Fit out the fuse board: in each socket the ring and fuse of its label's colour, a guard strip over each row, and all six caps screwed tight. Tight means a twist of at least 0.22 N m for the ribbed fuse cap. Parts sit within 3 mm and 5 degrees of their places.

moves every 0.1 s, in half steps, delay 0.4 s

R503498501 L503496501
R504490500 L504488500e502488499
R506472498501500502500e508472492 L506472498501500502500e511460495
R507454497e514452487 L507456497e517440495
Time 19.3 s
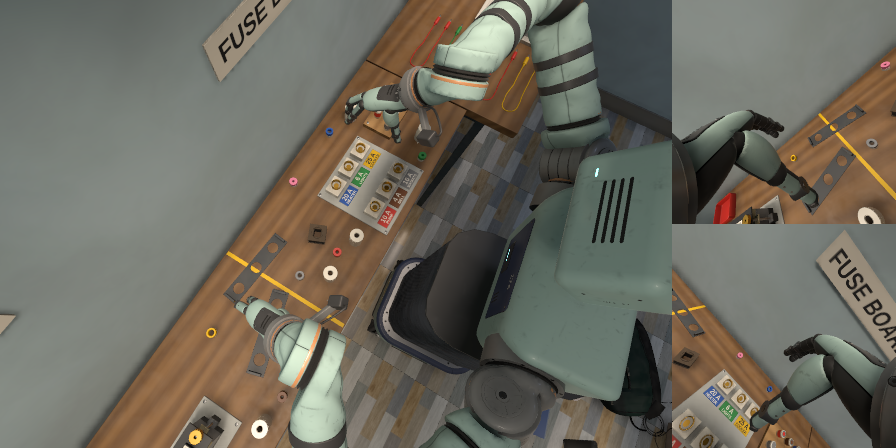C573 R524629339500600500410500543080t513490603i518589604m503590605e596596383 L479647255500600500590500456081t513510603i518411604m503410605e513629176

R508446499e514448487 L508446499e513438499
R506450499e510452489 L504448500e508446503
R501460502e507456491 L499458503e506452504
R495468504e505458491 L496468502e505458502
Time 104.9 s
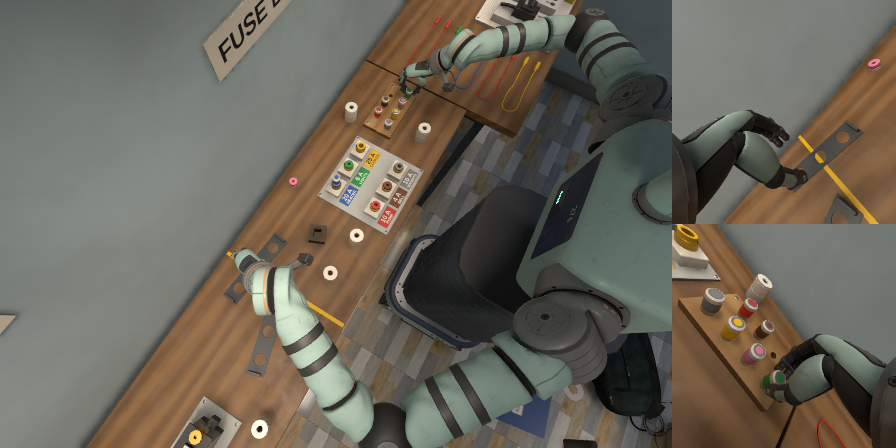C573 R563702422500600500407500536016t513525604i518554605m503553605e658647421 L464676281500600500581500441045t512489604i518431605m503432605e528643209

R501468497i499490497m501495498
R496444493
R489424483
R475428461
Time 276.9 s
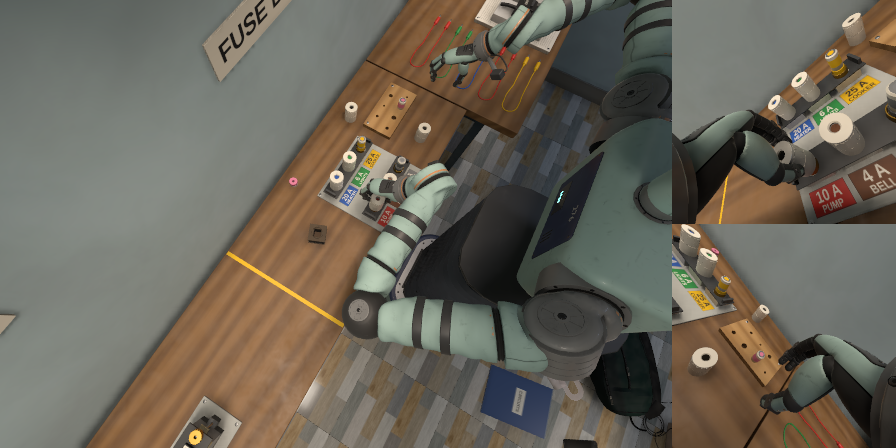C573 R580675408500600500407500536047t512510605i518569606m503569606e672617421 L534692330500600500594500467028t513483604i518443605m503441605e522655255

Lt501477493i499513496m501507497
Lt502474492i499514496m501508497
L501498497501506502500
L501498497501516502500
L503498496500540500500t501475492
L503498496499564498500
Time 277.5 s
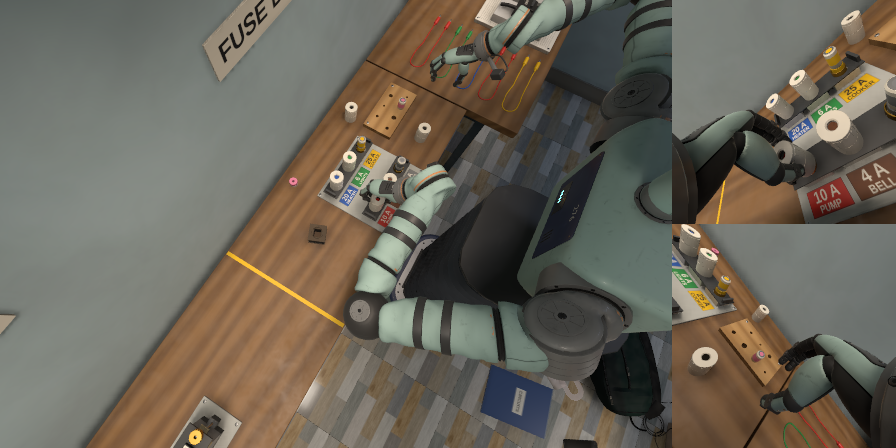C573 R580675409500600500407500536047t512510605i518569606m503569606e672617421 L535693330500600500594500467028t513482604i518443605m504441605e522656255

L503498494500580500500
L503498494502588499500
L503500494502592499500
L503500494500592500500
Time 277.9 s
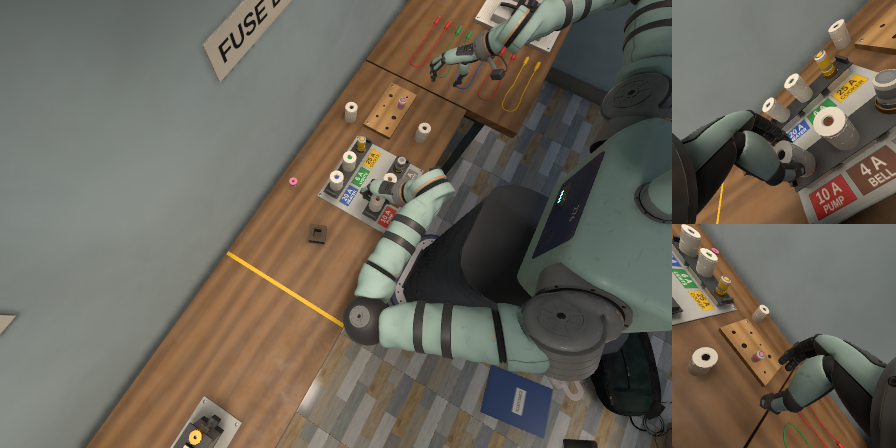C573 R580675408500600500407500536047t512510605i518569606m503569606e672617421 L535693330500600499581500441027t514482604i518443605m503441605e522656248

L502500492500592500500
L501498493502592499500
L499498494501590497500
L499498494499590498500e493490522
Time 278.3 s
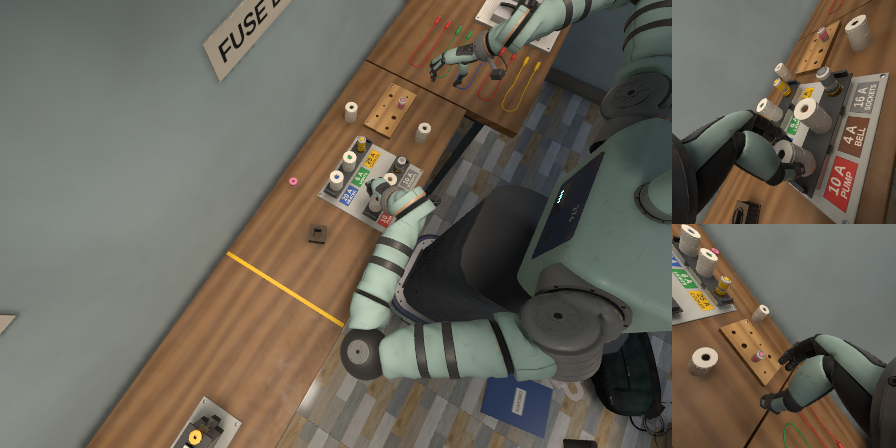C573 R580675408500600500407500536047t512510605i518569606m503569606e672617421 L536693329499600499526499403027t514481604i518442605m503440605e520650235

L499498494500592500500t500477493i499516495m500510497
L499498494502592499500
L497498495499592498500
L497498495500592500500
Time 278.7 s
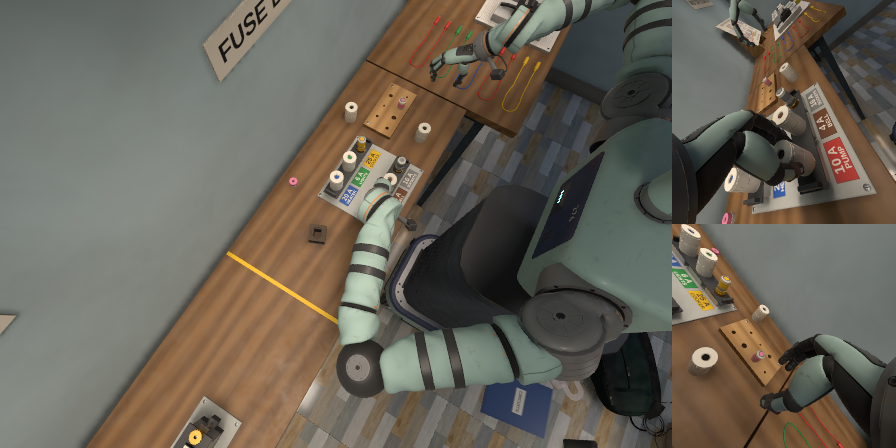C573 R580675408500600500407500536047t512510605i518569606m503569606e672617421 L536693328500600499459499409027t514481604i518442605m503440605e519644236

L497498495500588500500
L497498495500580500500t500483496i500512497m501508498
L498498496500556500500t500494499i500504499m501503499
L501498497498528501500t501500500i500499500m500499500
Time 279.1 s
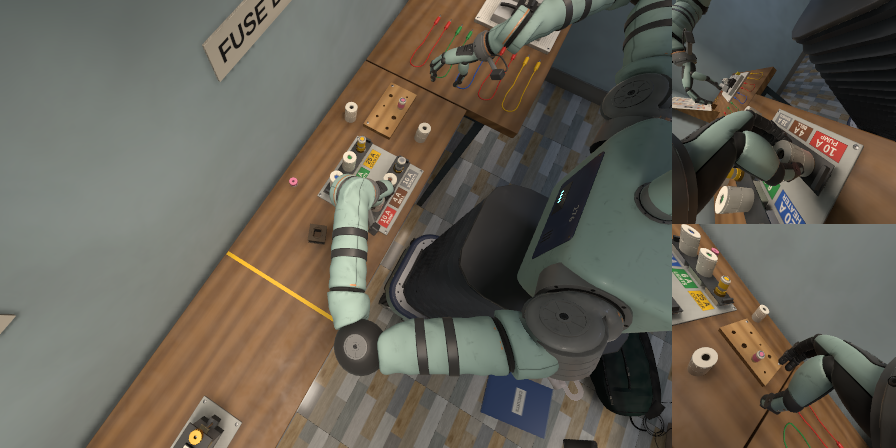C573 R580675408500600500407500536047t512510605i518569606m503569606e672617421 L535694327500600500414500449027t513481604i517442605m502440605e518645247

L501498497498504501500t501501500i500498500
L501498497500488500500t500501500i500498500m500498500
L503498496501464502500t500502500i500498500m500498500
L504498498501442502500t500505500i499494500m500494500
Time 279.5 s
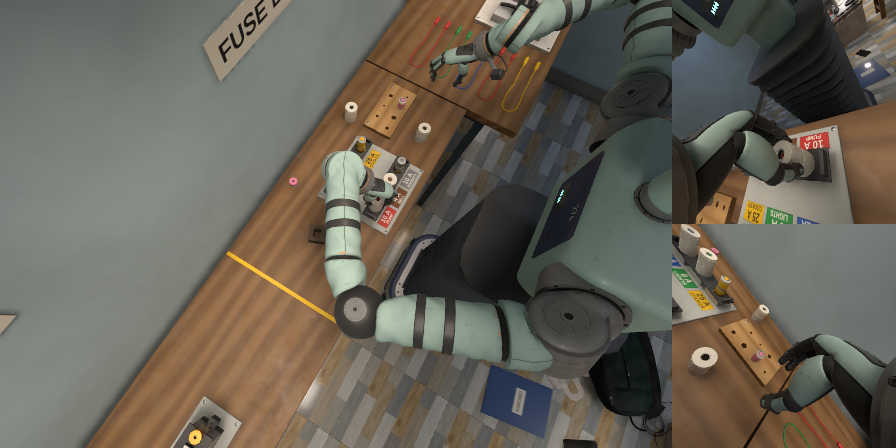C573 R580675409500600500407500536047t512510605i518569606m503569606e672617421 L535694327501600500400501497029t513482604i518442605m503440605e518644258

L502498499500428500500t500507500i500492500m500493500
L502496499500422500500m501495500
L503496501502420499500
L503498501502422499500
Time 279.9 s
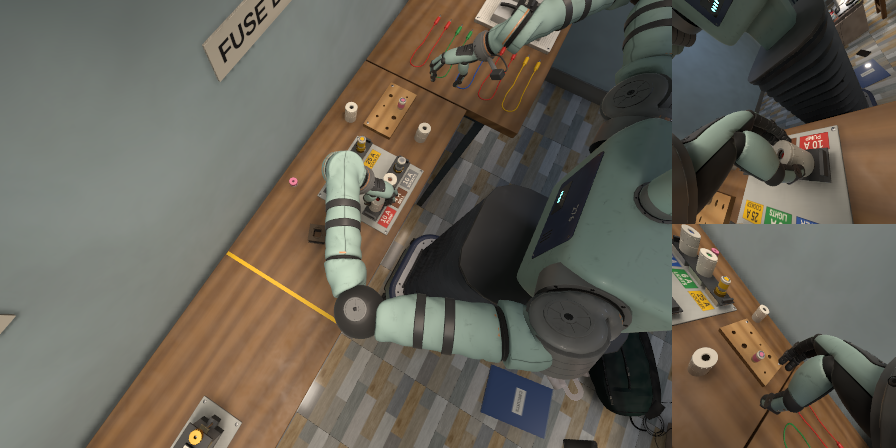C573 R580675408500600500407500536047t512510605i518569606m503569606e672617421 L535694327499600500404499473035t513485604i518438605m502436605e518645252

L500498500502422499500
L500496500500420500500
L503498501500422500500
L501498502502422499500e504510486
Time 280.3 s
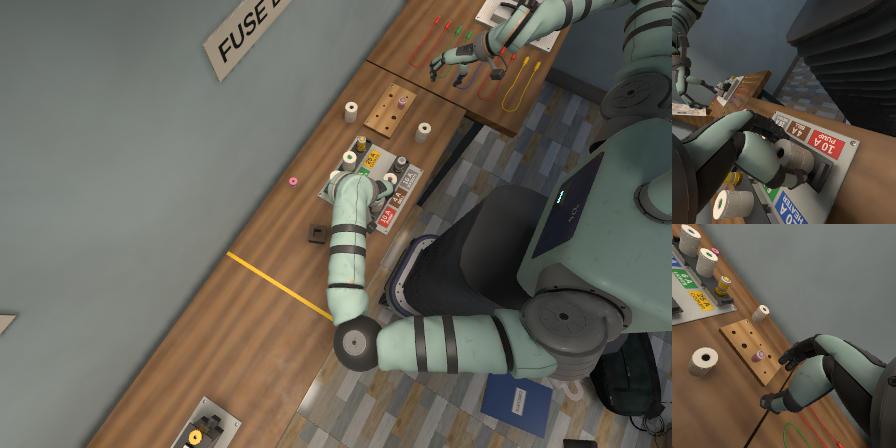C573 R580675408500600500407500536047t512510605i518569606m503569606e672617421 L535694328500600499436499423046t513490604i518431605m503431605e518645239

L500498500502420499500
L500496500501420502500
L500496500501420502500
L497498499500420500500
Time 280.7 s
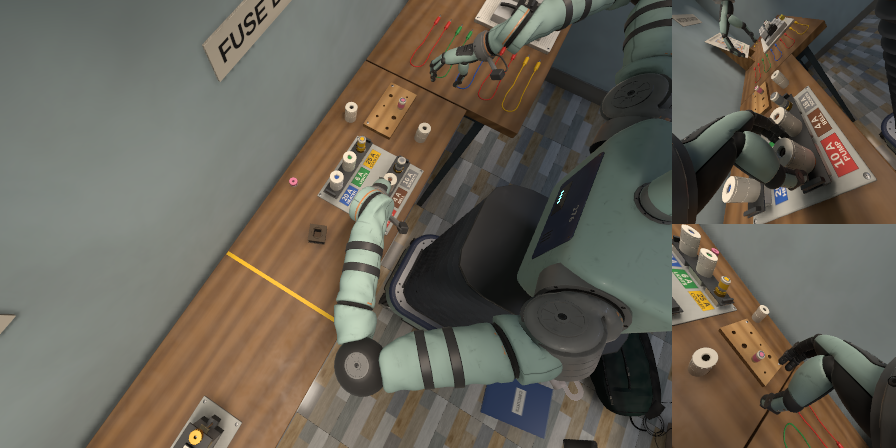C573 R580675408500600500407500536047t512510605i518569606m503569606e672617421 L535694328500600499491500400046t513490604i518431605m503431605e519644233

L497498499500420500500
L499498498498420501500t500496500i500503500m500503500
L499498498498420501500t500494500i500505500m500505500
L499498498498426501500i500505500m500505500
